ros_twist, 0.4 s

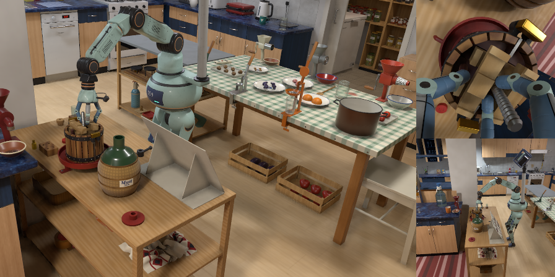R 643 197 219, 13 14 -98, 99 -1 13, 37, tips 0 -33 147, 18 14 144, -18 14 144. Base. Camera 1523 1741 1021, -66 -60 -44, -70 71 8

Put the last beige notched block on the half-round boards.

twist: {linear: {x: -0.002, y: -0.002, z: 0.042}, angular: {x: 0.00, y: 0.00, z: 0.00}}
gripper: {position: 0.042}
thumb: {thumb_x: 0.000, thumb_y: 0.010, thumb_z: -0.002}
index: {index_x: 0.015, index_y: 0.003, index_z: 0.005}
middle: {middle_x: -0.015, middle_y: 0.003, middle_z: 0.005}
cmd_vel: {linear: {x: 0.000, y: 0.000}, angular: {z: 0.000}}
